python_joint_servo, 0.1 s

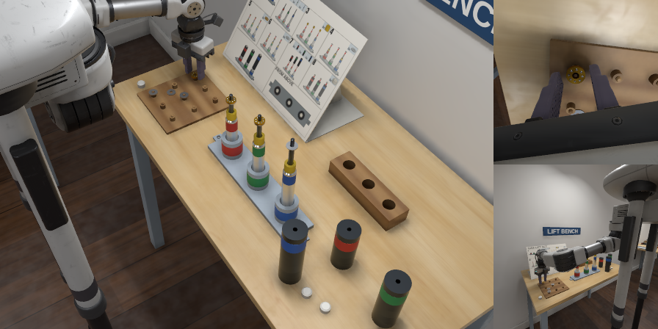R joints -88 79 100 94 102 81 153, 642 337 35, 0 0 -100, 33 -95 0, 35. Torso joints 668. Base. Camera 67 -784 1074, 37 55 -75, 83 -55 0
arm.servo_j([-1.539, 1.377, 1.748, 1.642, 1.781, 1.409, 2.672])
arm.gripper.move(0.035)
torso.move(0.668)
base.move(0.000, 0.000, 0.000)

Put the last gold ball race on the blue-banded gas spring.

arm.servo_j([-1.537, 1.374, 1.752, 1.638, 1.784, 1.405, 2.673])
